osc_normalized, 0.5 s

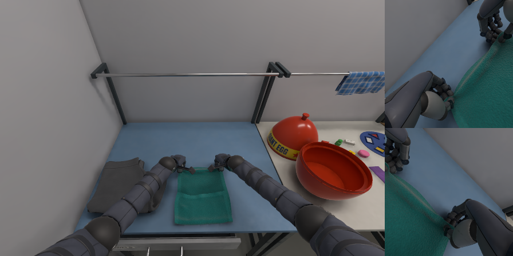R 643 -142 793, 4 1 -100, 97 22 4, 1, tips 17 45 119, 21 61 124, 4 62 123, -13 61 122, -28 64 109. L 634 59 794, 4 -1 -100, -96 26 -4, 1, tips 17 -45 120, 21 -61 124, 4 -61 123, -13 -61 122, -28 -63 109. Base. Head 0 42. Camera 132 0 1548, 74 0 -67, 0 -100 0

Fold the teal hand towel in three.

[-0.021, -0.008, 0.001, 0.008, -0.036, 0.002, 1.00, 0.006, 0.039, -0.018, -0.003, -0.033, -0.007, 0.001, -0.026, -0.005, 0.000, -0.024, 0.000, 0.000, -0.015, 0.000, -0.022, 0.005, -0.001, -0.004, -0.046, 0.008, 1.00, 0.008, -0.043, -0.020, -0.001, 0.033, -0.006, 0.005, 0.030, -0.001, 0.000, 0.015, 0.000, -0.001, 0.020, 0.000, 0.000, 0.000, 0.000, 0.000, 0.000]
